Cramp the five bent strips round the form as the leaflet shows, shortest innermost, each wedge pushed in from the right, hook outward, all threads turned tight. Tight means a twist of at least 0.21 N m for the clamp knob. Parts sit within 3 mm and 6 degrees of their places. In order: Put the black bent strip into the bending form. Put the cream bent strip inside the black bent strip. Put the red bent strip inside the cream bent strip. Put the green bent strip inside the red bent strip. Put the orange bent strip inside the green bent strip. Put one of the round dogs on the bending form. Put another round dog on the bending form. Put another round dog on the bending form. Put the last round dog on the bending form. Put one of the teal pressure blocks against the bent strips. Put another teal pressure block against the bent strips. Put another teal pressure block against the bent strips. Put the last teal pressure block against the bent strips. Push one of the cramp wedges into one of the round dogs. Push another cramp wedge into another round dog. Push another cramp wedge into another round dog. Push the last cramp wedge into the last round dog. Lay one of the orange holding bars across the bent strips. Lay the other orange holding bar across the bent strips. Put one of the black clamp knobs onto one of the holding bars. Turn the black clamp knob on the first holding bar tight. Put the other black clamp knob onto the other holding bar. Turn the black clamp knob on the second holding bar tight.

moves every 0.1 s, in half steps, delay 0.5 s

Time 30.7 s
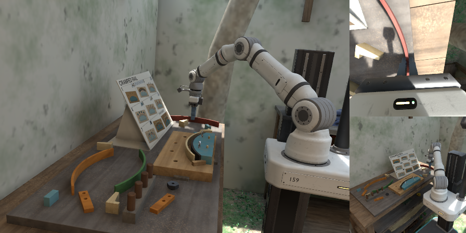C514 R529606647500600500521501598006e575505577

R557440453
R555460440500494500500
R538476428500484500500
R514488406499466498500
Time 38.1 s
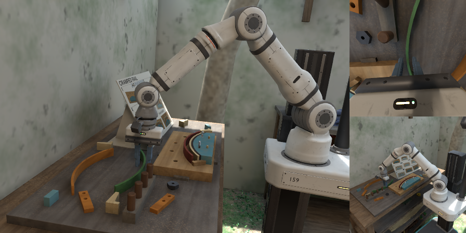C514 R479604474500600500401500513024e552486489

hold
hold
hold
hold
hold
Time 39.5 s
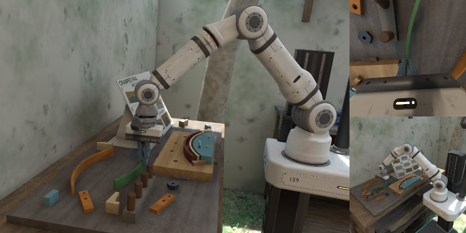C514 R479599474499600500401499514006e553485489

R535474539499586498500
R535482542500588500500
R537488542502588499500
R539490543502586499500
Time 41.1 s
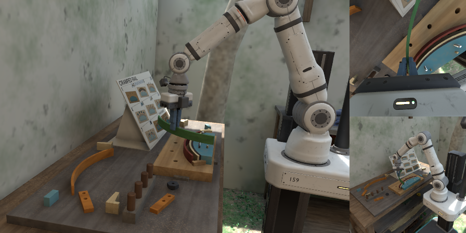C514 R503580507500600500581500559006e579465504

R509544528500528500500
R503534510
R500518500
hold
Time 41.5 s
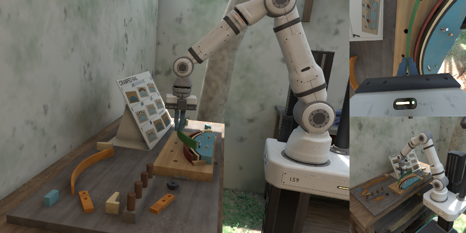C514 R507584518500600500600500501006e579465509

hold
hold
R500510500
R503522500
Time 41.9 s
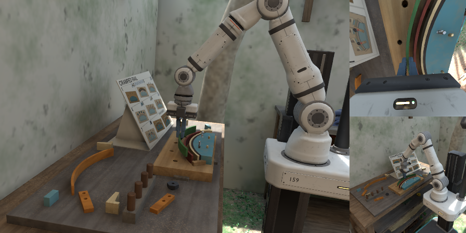C514 R509592523500600500599500483006e575467512

R506526501
R509522498
R515512496
R518504497
R513504497
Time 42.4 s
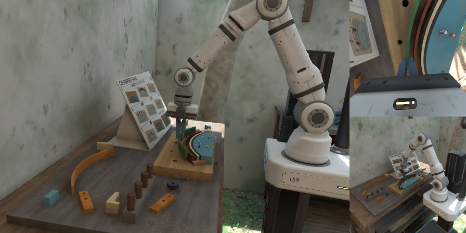C514 R509593523500600500599500484006e574468512

R507504500502502499500
hold
hold
R500500500500500500500
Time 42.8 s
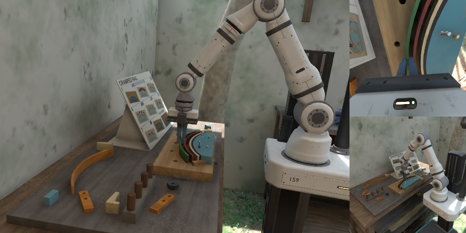C514 R511597523500600500599500484006e573469512

hold
hold
hold
R500500500500500500511
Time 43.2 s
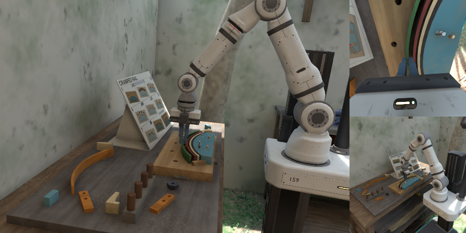C514 R512597523500600500599500483006e574468512

hold
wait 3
R500502500
R497502500
R497490500
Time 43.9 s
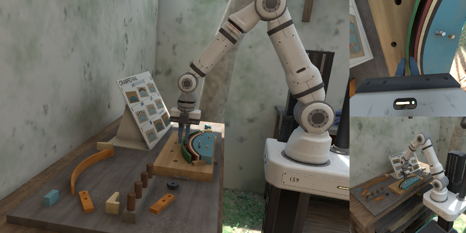C514 R512597523499600500599501483016e574468512

R497474500
R487462493
R469460483
R440468465496500501500
R414478450490500500500
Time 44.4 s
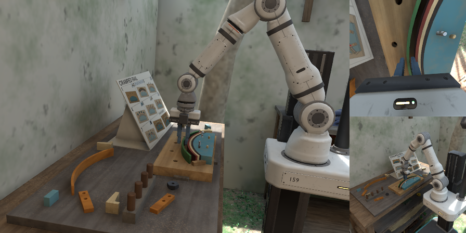C514 R512598523500600500599500483017e573468512

R395490439486500501500
R387496436484500502500
R387498433484500505500
R386498434484500505500
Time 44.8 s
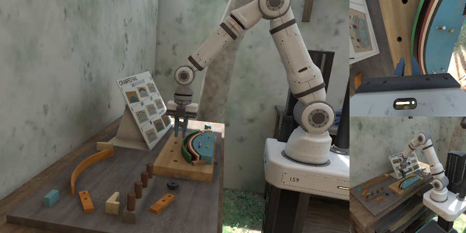C514 R507590520499600500599501483017e576467511

R386500434482500503500
R386500434482500503500
R386502434484500505500
R386502434484500505500
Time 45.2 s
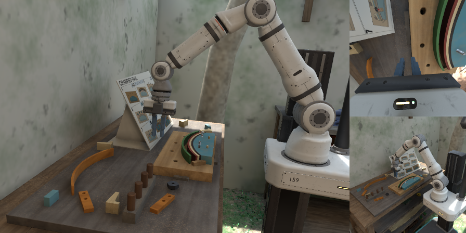C514 R485588507499599490599500483017e565474508

R387504436484500505500
R388506437484500505500
R404516448487500503500
R423528459491500502500
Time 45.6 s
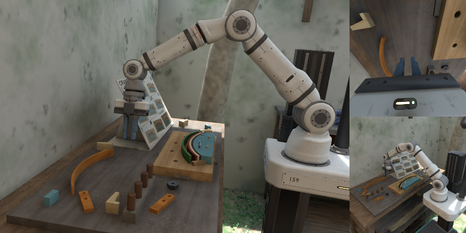C514 R462588493497598478599499483017e550487505

R452534474
R479532489
R494520499
hold
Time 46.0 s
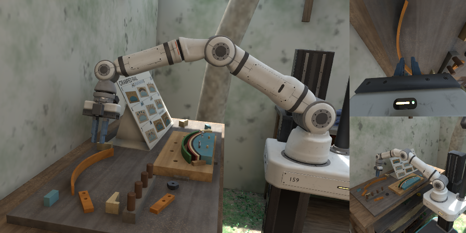C514 R439589479495594468599500483017e535508502

hold
hold
R502512496498500501507
R504528492
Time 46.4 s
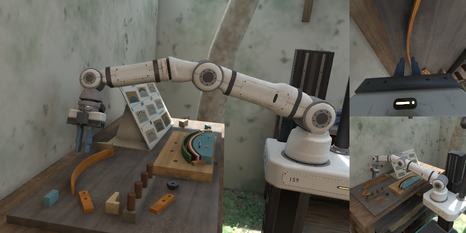C514 R431595474495594465599500483017e526528499

R505536494
R503534498
R500528500
R500522500
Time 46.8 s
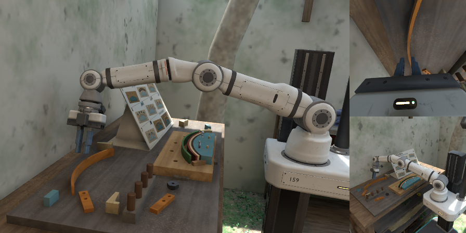C514 R430596475494593465599500483017e526528499

hold
R500502500
hold
hold
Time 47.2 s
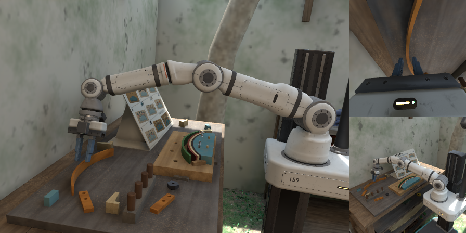C514 R431603474494593464599500483024e526528499

R500500500500500500476
hold
hold
hold
hold
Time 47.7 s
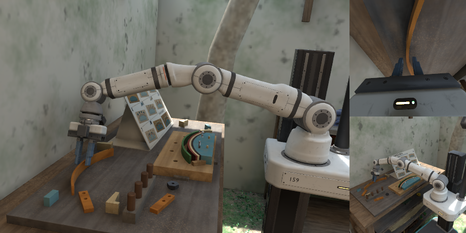C514 R431605474494593464599500483024e526530499

hold
R500496500
R500478500
R500452500
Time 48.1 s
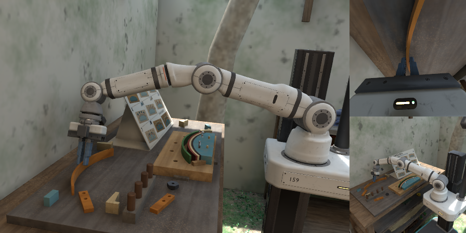C514 R431605474494593464599500483007e526530499

R505418504
R513396507
R533390520
R554404534
R579432550
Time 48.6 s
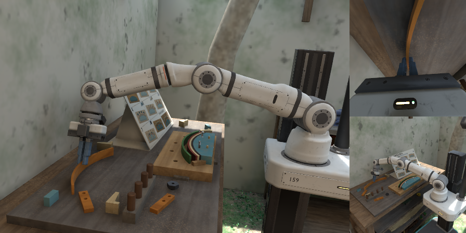C514 R431604473494593464599500483006e526529499

R598458561
R609478570
R615486573
R616492572
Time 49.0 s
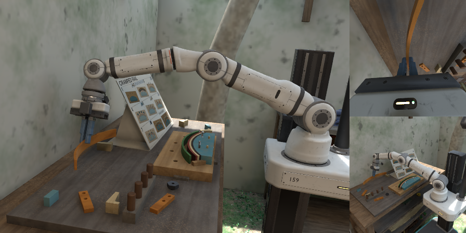C514 R434584475493593464599501483006e530516500

R616494572
R615496573
R615498573
R615504573
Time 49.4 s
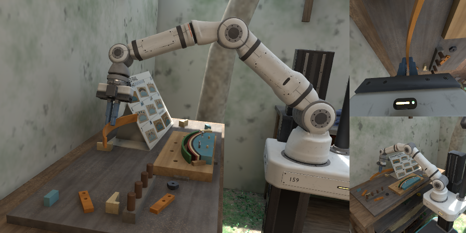C514 R453573488493593464599501483006e546490506

R611512571
R596530562
R577552551
R550572535
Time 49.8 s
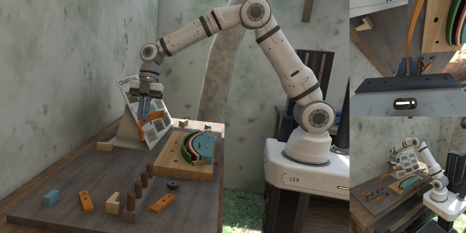C514 R477572503493593464599501483006e564474512

R526578520
R510564507
R503544500
R500520500
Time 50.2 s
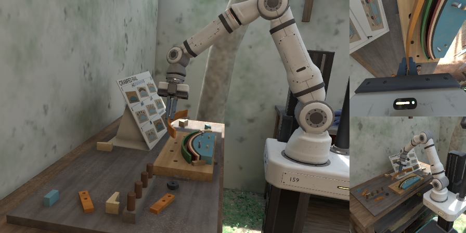C514 R500574518493593464599501483006e578466517

hold
hold
hold
hold
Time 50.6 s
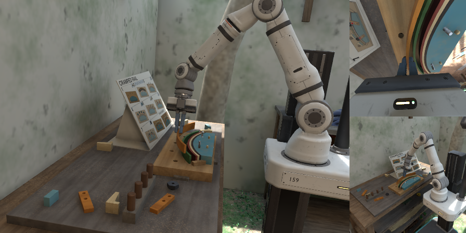C514 R507589523494593464599500483006e575469521

R499510498
R500522500
R504524499
R509518498
R515512496
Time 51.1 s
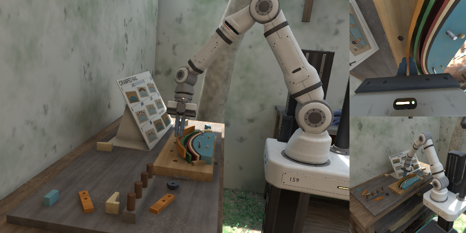C514 R507592523494593465599500483006e573470522

R518506497
R513500497
hold
hold
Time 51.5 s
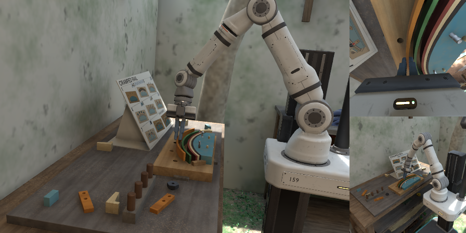C514 R507595523494593465599500483006e571471522

R500500500
R500500500500500500511
hold
hold
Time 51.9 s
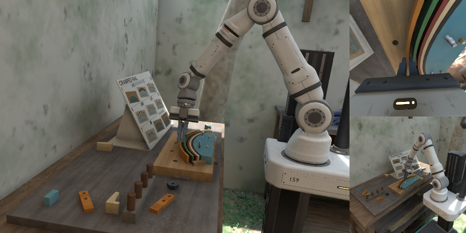C514 R510597523493593465599500483006e572471522

hold
hold
R500500500
R497498500
R497486500
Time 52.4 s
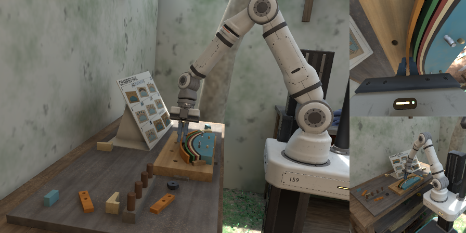C514 R510597522494593465599500483012e572471522

R496476501
R490476503
R481484505
R474496505
R474508505
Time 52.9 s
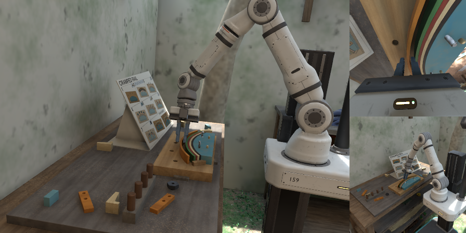C514 R510597523494593465599500483017e572471522

R482518503
R496526501
R510518497
R519508495
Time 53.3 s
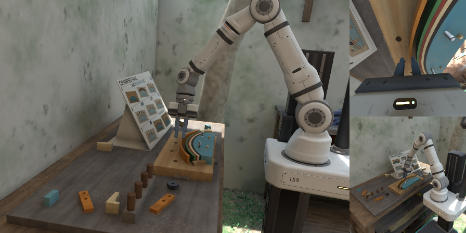C514 R508592523494593465599500483017e573470522

R522502496
R520500497
R512500499
R504500499
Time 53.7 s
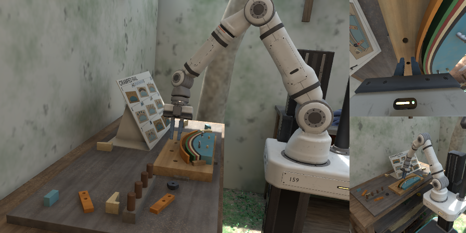C514 R504596524494593464599500483017e569473523

hold
hold
R499498498
R496496501
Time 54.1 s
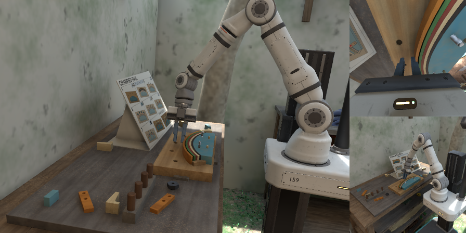C514 R508597523494593465599500483017e571472523

R496482501
R496464498500498500500
R496446485502490499500
R492438470504478499500
R486450445507454500500
